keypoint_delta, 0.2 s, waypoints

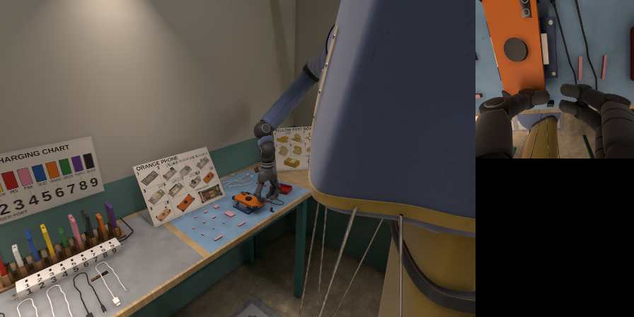R 118 631 1147, -1 100 0, 80 0 60, 16, tips 0 -20 160, 15 18 160, -15 18 160. Base. Camera 676, -2 33 94, 100 5 0

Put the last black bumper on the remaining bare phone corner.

R500492499501500502501500502t500500500i500499500m500500500 B500500500
